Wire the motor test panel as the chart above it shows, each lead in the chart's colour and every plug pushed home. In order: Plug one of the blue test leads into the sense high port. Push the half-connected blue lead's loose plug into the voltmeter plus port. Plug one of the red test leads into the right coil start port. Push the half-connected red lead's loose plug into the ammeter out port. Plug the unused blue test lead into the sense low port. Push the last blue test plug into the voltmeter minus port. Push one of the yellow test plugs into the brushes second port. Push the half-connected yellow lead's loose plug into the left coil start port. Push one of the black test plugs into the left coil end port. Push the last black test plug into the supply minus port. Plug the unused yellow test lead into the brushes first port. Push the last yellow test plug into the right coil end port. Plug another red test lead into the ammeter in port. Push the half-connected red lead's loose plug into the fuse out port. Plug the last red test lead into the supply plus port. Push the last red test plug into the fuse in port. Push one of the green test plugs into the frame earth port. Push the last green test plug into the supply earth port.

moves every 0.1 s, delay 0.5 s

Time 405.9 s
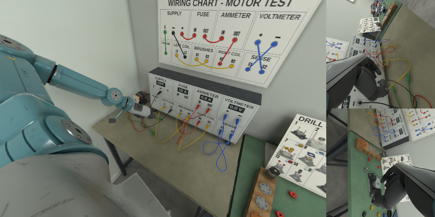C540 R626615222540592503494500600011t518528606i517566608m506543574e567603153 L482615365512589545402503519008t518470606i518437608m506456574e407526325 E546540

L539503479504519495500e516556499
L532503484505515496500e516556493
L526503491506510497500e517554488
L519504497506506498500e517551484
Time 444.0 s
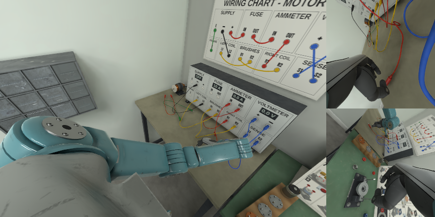C540 R626615222540592503494500600011t518528606i517566608m506543574e567603153 L550647334462591487534500406010t518471606i518435607m506457574e506592298 E546540

L493517501499502500500e493504505
L493518500e494503505
L496515499e497501503
L497512499e499500502
L498508500e499500502
L499505500e500499502
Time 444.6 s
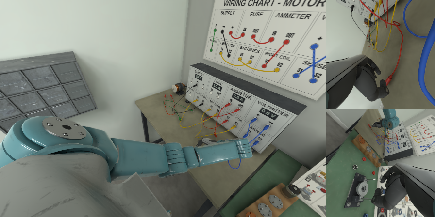C540 R626615222540592503494500600011t518528606i517566608m506543574e567603153 L548650335461591486533500405010t518471606i518435607m506457574e505593299 E546540

L500503500e500499502
L500502500i500500501e500499501
hold
Lt500501501
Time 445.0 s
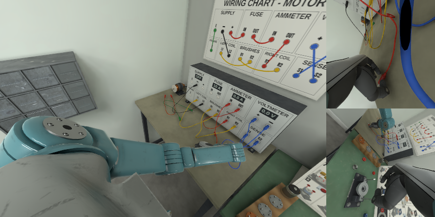C540 R626615222540592503494500600011t518528606i517566608m506543574e567603153 L546656334461591487532500405010t518471606i518435607m506457574e504594300 E546540

Li500499501
Lt500498500i500502501
Lt500495500i500504501
hold
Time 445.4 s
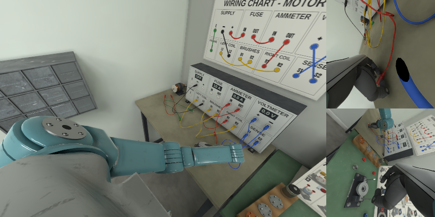C540 R626615222540592503494500600011t518528606i517566608m506543574e567603153 L546656335462591487532500405010t518471606i518435607m506457574e504593301 E546540

Li500504500
Lt500498500i500504500
Li500504501
Lt500498500i500504501
Lt500499499i500502499m500500499
L499503498t501495497i501505497m500500497
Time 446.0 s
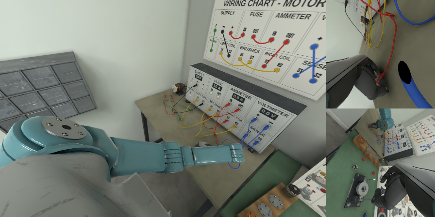C540 R626615222540592503494500600011t518528606i517566608m506543574e567603153 L546656335462591487532500405004t518467606i518439607m506457574e504593301 E546540

Lt502491495i502508495
Lt501492496m500500497
L500499499t501491496i502509496m500500497
L500496499m500500497e498499505
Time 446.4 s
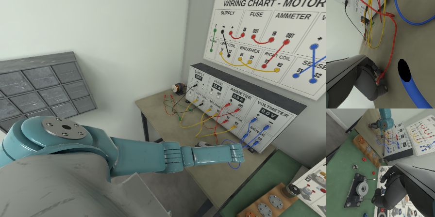C540 R626615222540592503494500600011t518528606i517566608m506543574e567603153 L547656335462591487532500405002t517466606i518441607m506457574e504593301 E546540

L500489500t500493497i500508497m500500497e497498509
L501483501t500496498i500505498m500500497e497497511
L504477501t500497499i500504499m500500497e499497507
L506474502i501504498m500500497e504501493
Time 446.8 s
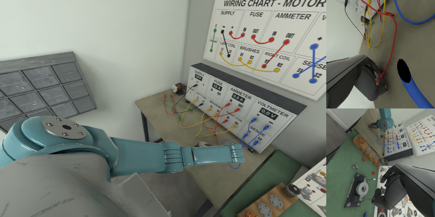C540 R626615222540592503494500600011t518528606i517566608m506543574e567603153 L546656335462591487532500405001t518465605i519442607m507457570e504593301 E546540

L506477501500500500500e507504482
L503484501t500496498m500499498e507504480
L501492501t500495497i501505497e504502488
Lt500496498i500504498m500499499
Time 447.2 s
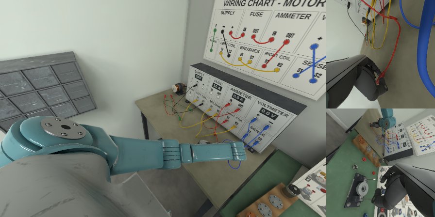C540 R626615222540592503494500600011t518528606i517566608m506543574e567603153 L547650335462591487532500405001t518465606i519442608m507457566e503592304 E546540

hold
hold
L497498501500504500500i501504498
L493495503500510500500
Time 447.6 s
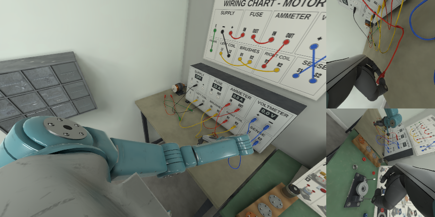C540 R626615222540592503494500600011t518528606i517566608m506543574e567603153 L549642335462591487532499405001t518465606i519442608m507456563e505594298 E546540

L488492505500518500500
L484490506500524500500
L482488506500528501500
L481486507500530501500t501495498i501506497
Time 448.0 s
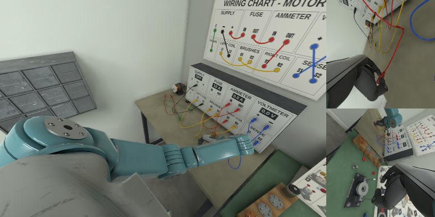C540 R626615222539592503494500600011t518528606i517566608m506543574e567603153 L548642336461591488530500405002t518465606i518442608m507455563e504595298 E546540

L481485508500531500500t501494497i501507496
L481485508500531500500t500493497
L481486507500531500500t501492496i502508495
L481486507500530500500t501490496i502509495
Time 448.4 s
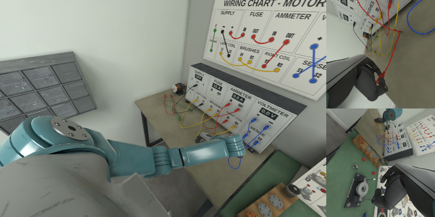C540 R626615222539592503494500600011t518528606i517566608m506543574e567603153 L542638338459591501497500400002t518465606i519442608m507455563e489602302 E546540

L481486507499530500500
L481486508499530501500i501510494
L481486508500529500500
L483487507500527500500
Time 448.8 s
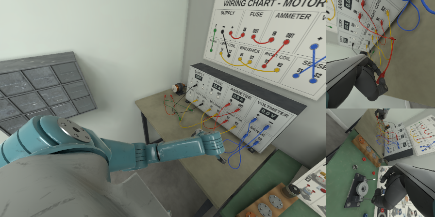C540 R626615222539592503494500600011t518528606i517566608m506543574e567603153 L534632342464591519453500412001t518465606i519442607m507455563e469604309 E546540

L487490504500521500500
L492494503499513500500t500492496i502509495
L496498502499506500500t500495498i501506497
L499499501t500496498i501505497
